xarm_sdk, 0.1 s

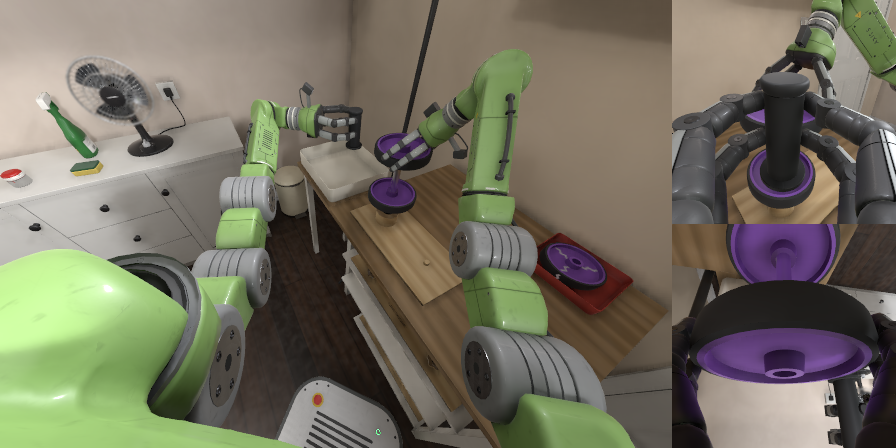R 707 59 299, 27 48 -83, -88 48 0, 126, tips 19 -76 145, 18 76 145, -18 84 141, -18 -83 141. L 689 220 360, 19 -98 0, -98 -19 0, 25, tips 18 20 146, 18 -21 145, -18 -21 145, -18 20 145. Base. Camera 109 32 636, 61 25 -75, 38 -92 0
right.set_servo_cartesian([707.3, 58.7, 298.7, -179.9, 33.4, -118.9])
right.set_gripper_position(850)
right.move_thumb(19.0, -75.9, 144.8)
right.move_index(18.4, 75.8, 144.8)
right.move_middle(-18.4, 83.5, 140.8)
right.move_ring(-18.4, -83.3, 140.9)
left.set_servo_cartesian([688.9, 219.5, 359.8, 40.9, -89.9, 60.2])
left.set_gripper_position(167)
left.move_thumb(18.4, 20.2, 145.6)
left.move_index(18.4, -20.7, 145.1)
left.move_middle(-18.4, -20.6, 145.2)
left.move_ring(-18.4, 20.4, 145.4)
base.move(0.0, 0.0, 0.0)

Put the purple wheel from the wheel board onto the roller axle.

right.set_servo_cartesian([707.0, 58.2, 299.5, -179.9, 33.5, -118.9])
right.set_gripper_position(815)
right.move_thumb(18.6, -40.7, 150.3)
right.move_index(19.4, 24.8, 149.8)
right.move_middle(-17.4, 17.5, 147.8)
right.move_ring(-17.4, -16.4, 148.8)
left.set_servo_cartesian([688.6, 219.5, 360.1, 37.2, -89.9, 63.9])
left.set_gripper_position(67)
left.move_thumb(18.4, -10.9, 128.9)
left.move_index(18.4, 21.9, 118.0)
left.move_middle(-18.4, 21.7, 119.2)
left.move_ring(-18.4, -20.0, 122.6)
base.move(0.1, -0.1, 0.0)
